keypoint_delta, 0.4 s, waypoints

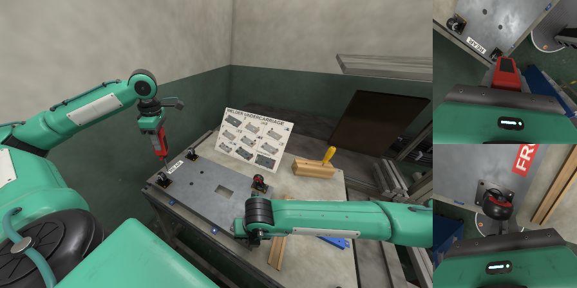R 111 581 214, 0 99 10, 100 0 -3, 13. L -209 316 431, -1 100 1, -1 1 -100, 42. Base. Camera 644, 0 60 80, 100 0 0

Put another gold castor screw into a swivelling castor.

R507429494501499497501499497 L500499500500500509499500489 B500500500
